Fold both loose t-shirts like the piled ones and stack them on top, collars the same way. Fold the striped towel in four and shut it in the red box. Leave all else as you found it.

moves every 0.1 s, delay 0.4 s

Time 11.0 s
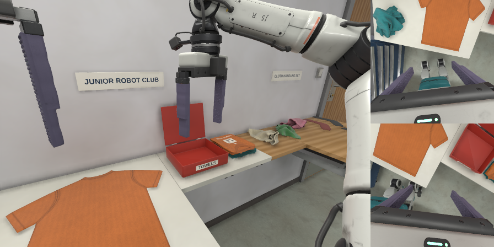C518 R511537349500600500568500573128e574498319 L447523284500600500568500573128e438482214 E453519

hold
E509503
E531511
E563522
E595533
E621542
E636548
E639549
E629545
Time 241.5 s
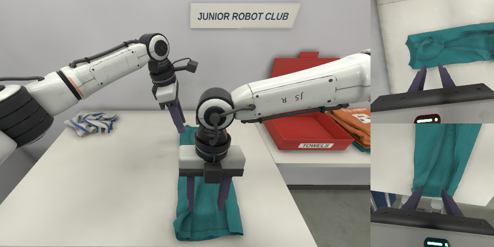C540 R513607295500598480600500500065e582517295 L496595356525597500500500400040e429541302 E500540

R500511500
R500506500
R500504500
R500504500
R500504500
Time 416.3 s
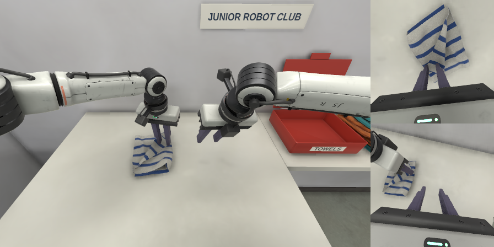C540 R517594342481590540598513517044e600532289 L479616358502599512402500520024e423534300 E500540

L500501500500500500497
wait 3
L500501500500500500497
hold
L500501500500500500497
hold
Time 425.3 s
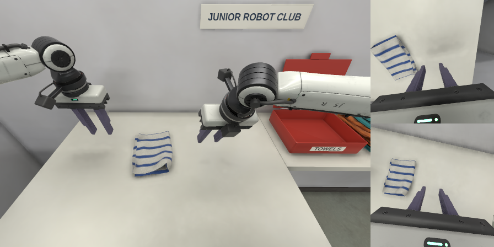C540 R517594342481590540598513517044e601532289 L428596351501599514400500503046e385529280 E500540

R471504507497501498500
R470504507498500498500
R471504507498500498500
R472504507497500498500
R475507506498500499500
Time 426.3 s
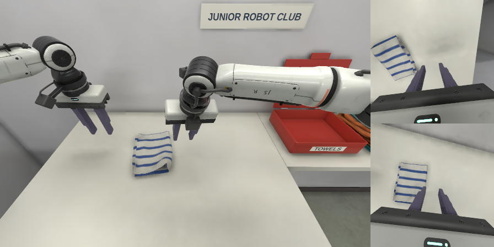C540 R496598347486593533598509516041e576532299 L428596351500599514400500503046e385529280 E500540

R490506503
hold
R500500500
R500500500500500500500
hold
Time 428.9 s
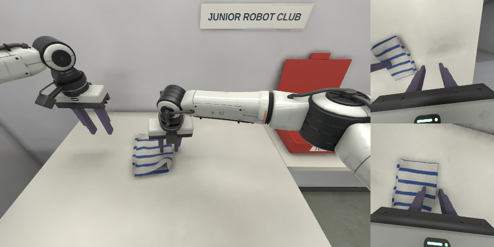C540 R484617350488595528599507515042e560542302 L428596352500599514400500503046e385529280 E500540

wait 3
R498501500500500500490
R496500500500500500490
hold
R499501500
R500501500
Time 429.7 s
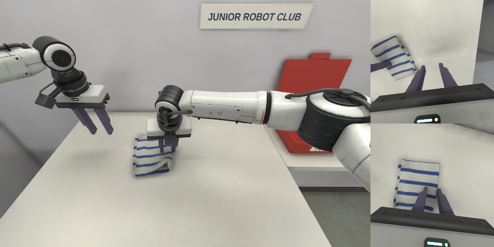C540 R483617350488595528598508516031e559542302 L428596352500599514400500503046e385529280 E500540

hold
hold
hold
R498501500500500500491
R496502500
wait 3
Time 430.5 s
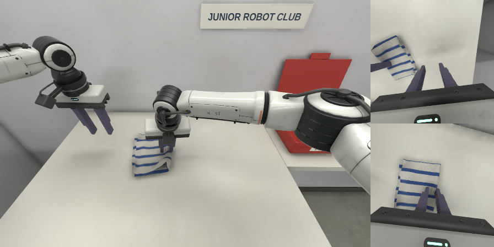C540 R481617350488595528598508516022e558542302 L428596352500599514400500503046e385529280 E500540

hold
hold
R499502500500500500493
R498502499500500500493
R498502499500500500493
R498503499499500499495
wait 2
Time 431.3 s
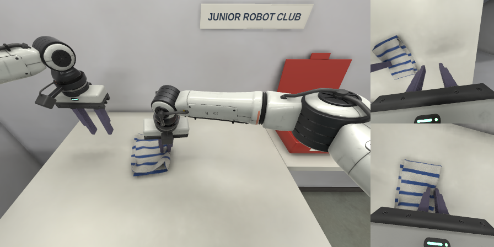C540 R480616350488595528598508516014e557542302 L428596352500599514400500503046e385529280 E500540

R501504500500500500500
hold
R501504500500500500490
hold
hold
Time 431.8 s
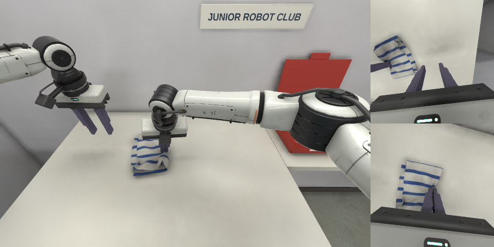C540 R479616350488595528598507516003e556542302 L428596352500599514400500503046e385529280 E500540

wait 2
R501502500
R501500500
R502498500
R503496500
R510497495499502499500
R518499490499504499500
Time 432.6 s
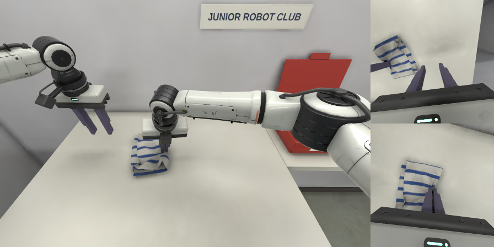C540 R480616350488595528598508516003e556542302 L428596351500599514400500503046e385529280 E500540

R522500489499505499500
R522500488498505499500
R521500488498505499500
R521500487498505499500
R521500484498505500500
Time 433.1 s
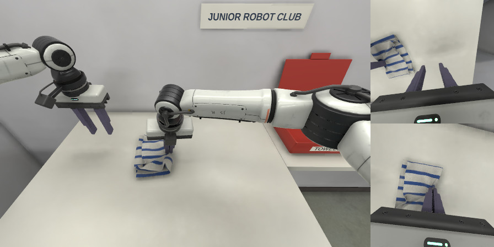C540 R485615347490596528599507512003e561541302 L428595351501599514400500503046e385529280 E500540

R521500482498504500500
R521500481497504500500
R521500481497505501500
R521500481498505501500
R521500480498504501500
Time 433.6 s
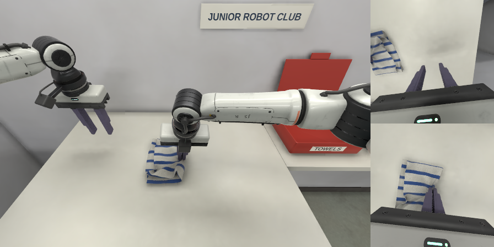C540 R497615339493596526600507502003e572540301 L428596351501599514400500503046e385529280 E500540

R521500480497504501500
R521500481497504501500
R523501481
R525501481498501500500
R525500482497500499500
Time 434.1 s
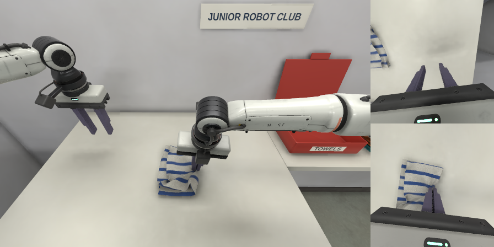C540 R509615328493597523599509494003e585539297 L428596351501599514400500503046e385529280 E500540

R525500482497500499500
R525500482
R525500482498500500500e524496483
R526500482
R526501482498500500500
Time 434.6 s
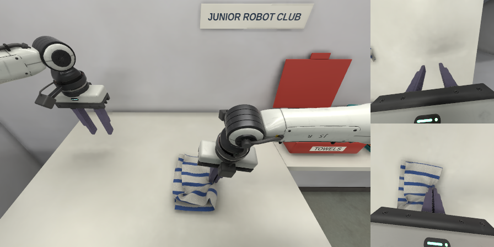C540 R523615316493598518599509490003e601539289 L428596351501599514400500503046e385529280 E500540

R527501485498499499500
R529500489498497499500
R530500492498497499500
R530500492498497499500
R530500492498497499500
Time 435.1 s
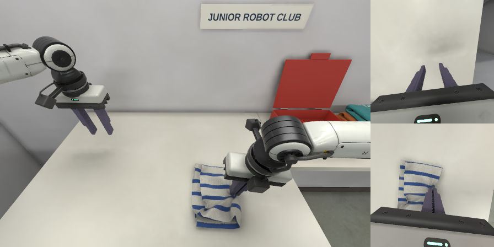C540 R538615307493598516599509491003e615538278 L428596351501599514400500503046e385529280 E500540

R530500492498497499500
R528501495
R527501498499499499500
R526500499499499499500
R526500499499498500500
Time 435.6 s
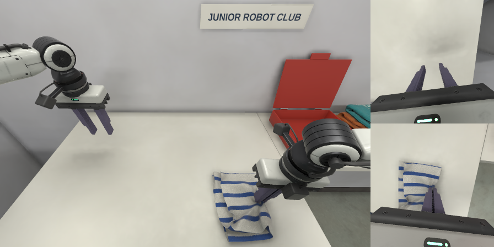C540 R553615303493599513600508496003e625539265 L428596351501599514400500503046e385529280 E500540

R527500500
R525500500500499499500
R515500499
hold
hold
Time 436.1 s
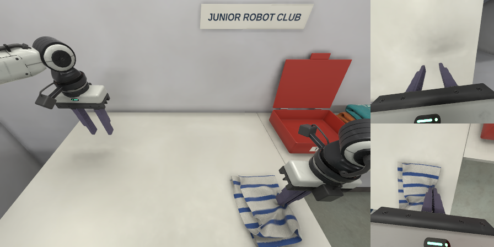C540 R568615301493599511600508500003e632539251 L428596351501599514400500503046e385529280 E500540

hold
hold
R510500501
R521500503
R525500503
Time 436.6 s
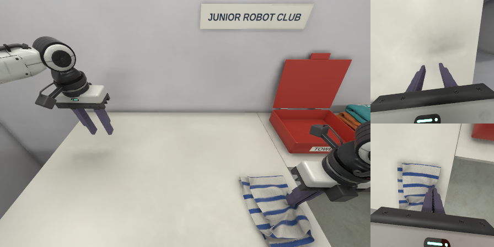C540 R573615301494599511600506500003e634540245 L428596351500599514400500503046e385529280 E500540

R525501502
R525501502
R524500502
R524500502
R523500502500500500500
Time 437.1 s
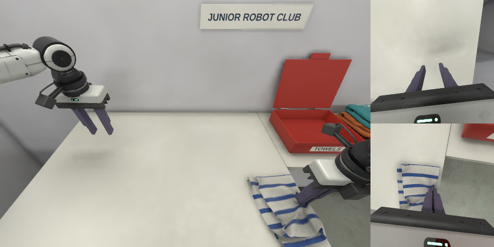C540 R581615302493599511600507500003e635540240 L428596352501599514400500503046e385529280 E500540

R514500502
hold
R500500500
hold
hold
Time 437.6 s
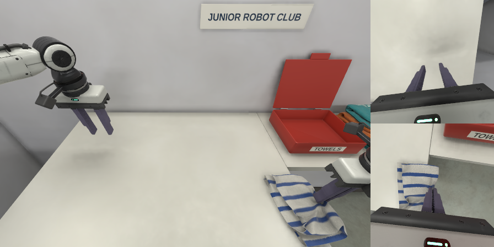C540 R594615303493599511600507500003e636540231 L428596351501599514400500503046e385529280 E500540

R500499500500500500532
hold
R500498500
hold
R500498500
R500496500500501500500
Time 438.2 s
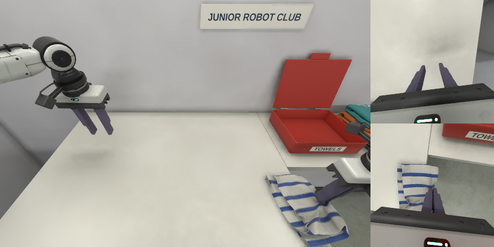C540 R595615303493599511600507500003e636540231 L428596351500599514400500503046e385529280 E500540

R501487500500507503500
R503476500500514506500
R504471500500516506500
R503472500500515506500
R502483499500510504500
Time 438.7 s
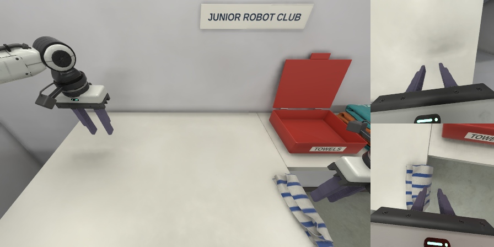C540 R595613303493599511600508498035e636540230 L428596351500599514400500503046e385529280 E500540

hold
hold
hold
hold
hold
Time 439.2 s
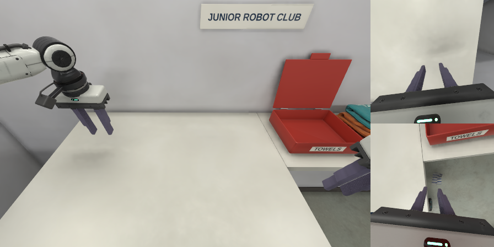C540 R596601303486598514595517475035e637540225 L428596352501599514400500503046e385529280 E500540

R501499500498507502535
R502498500497514503500
R502498500496517504500
R502498500496517504500
R502498499496517504500
R502498499496517504500
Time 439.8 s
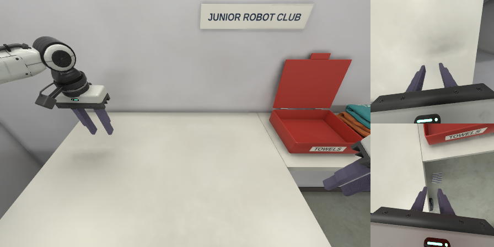C540 R596601303486598513594518471035e637540225 L428596351500599514400500503046e385529280 E500540

R503498500496517504500
R503498500496516504500
R502498499497516504500
R502498499497517504500
R502498499496517504500
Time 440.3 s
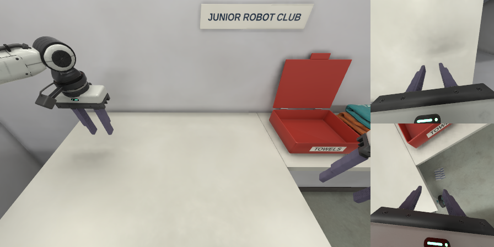C540 R598599303482598511576521438070e637540225 L428596352500599514400500503046e385529280 E500540

R502498500496516504500
R502498500496516504500
R502498499496517504500e500503497
R503498499496517504500
R503498500496516504500
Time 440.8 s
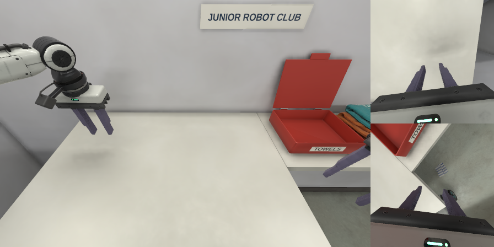C540 R599598302478597511553521418070e637540224 L428596352500599514400500503046e385529280 E500540

R502498500496516504500
R502498500497517504500
R502498500497517504500
R502498499496516504500
R503498499496516504500
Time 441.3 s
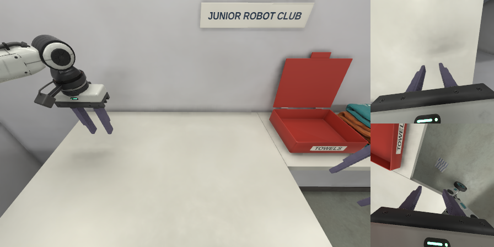C540 R600596302474596511523517404070e637540222 L428595351500599514400500503046e385529280 E500540

R503499499496516504500e500504496 Le499500500
R502501499494516504500
R501502500492515505500
R502504500490515505500
R502503500491515505500
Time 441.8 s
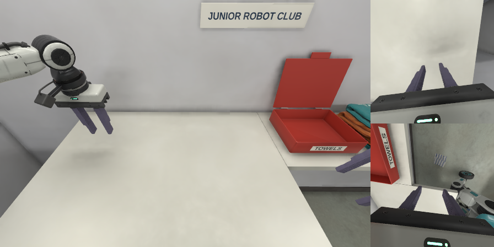C540 R601595302470594513490510401070e636540220 L428595351500599514400500503046e385529280 E500540

R502503499491515505500
R502503499491515506500
R502503500491515506500
R502503500491515505500
R502503499491515505500
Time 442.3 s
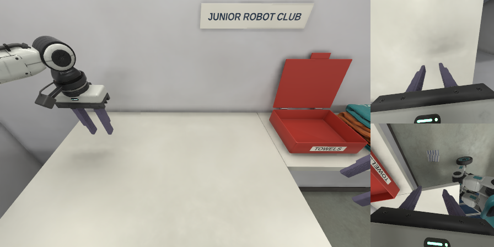C540 R603597301464593508458492410070e637540222 L428596351500599514400500503046e385530280 E500540

R502503499491515505500
R502503500491515505500
R502503500491515505500
R502503500491515505500
R502503500491515505500
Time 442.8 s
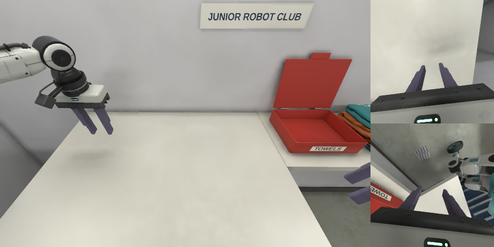C540 R604599301456590504436471429070e637540224 L428595351500599514400500503046e385530280 E500540

R502503500491515505500
R502503499491515506500
R502503499491515505500
R502503500491515505500
R502503500491515505500
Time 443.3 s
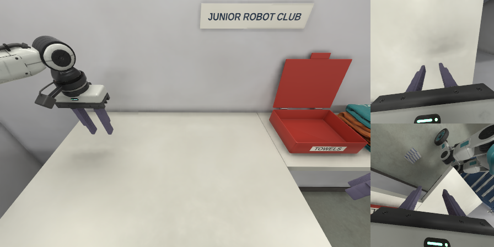C540 R605600301448585502423454457070e637540225 L428595351500599514400500503046e385530280 E500540

R503503499491515505500
R502503499492515505500
R502504500492514506500
R502507499495508511500
R501510499500502515500
